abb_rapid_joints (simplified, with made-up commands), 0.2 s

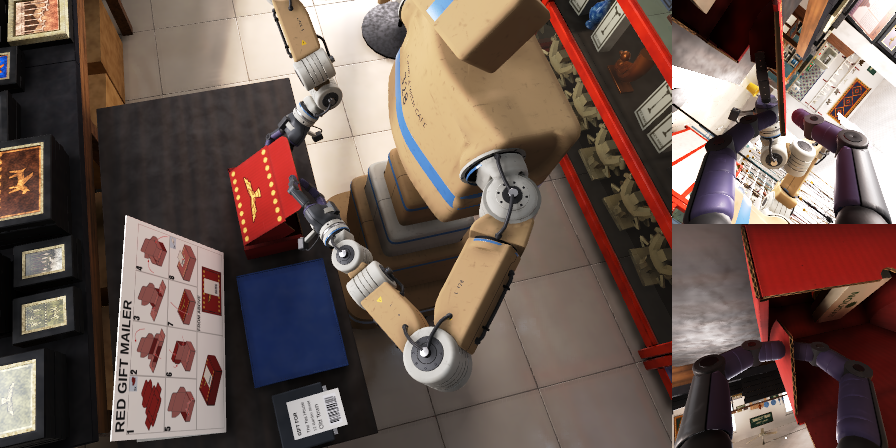R joints 93 17 -120 124 -50 -64 93, 424 -87 98, 70 28 -66, -12 95 28, 0, tips 0 -7 129, 0 9 130. L joints 79 53 -114 124 12 0 -78, 365 43 205, 28 -93 -22, 65 1 76, 14, tips 0 16 146, 0 -15 146. Torso joints 410. Base. Camera 445 562 1191, -13 -37 -92, -97 23 4
T_ROB_R: MoveAbsJ [93.3,16.8,-120.0,123.8,-49.8,-63.6,93.2], v10, fine, tool0;
T_ROB_R: g_MoveTo 0.0;
T_ROB_R: Set_thumb [0.0,-6.6,129.3];
T_ROB_R: Set_index [0.0,8.9,130.1];
T_ROB_L: MoveAbsJ [78.8,52.8,-114.0,124.0,11.5,0.1,-78.4], v10, fine, tool0;
T_ROB_L: g_MoveTo 14.5;
T_ROB_L: Set_thumb [0.0,15.9,145.8];
T_ROB_L: Set_index [0.0,-15.1,146.3];
Set_torso [410.5];
Set_base [0.0,0.0,0.0];

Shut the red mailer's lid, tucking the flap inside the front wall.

T_ROB_R: MoveAbsJ [93.4,17.0,-120.2,124.0,-48.8,-63.5,92.4], v10, fine, tool0;
T_ROB_R: Set_thumb [0.0,6.8,119.7];
T_ROB_R: Set_index [0.0,-12.3,115.0];
T_ROB_L: MoveAbsJ [78.4,50.5,-113.3,122.4,11.4,-1.0,-77.1], v60, fine, tool0;
T_ROB_L: g_MoveTo 7.4;
T_ROB_L: Set_thumb [0.0,11.9,145.8];
T_ROB_L: Set_index [0.0,-11.1,146.3];
Set_base [0.0,0.1,0.0];
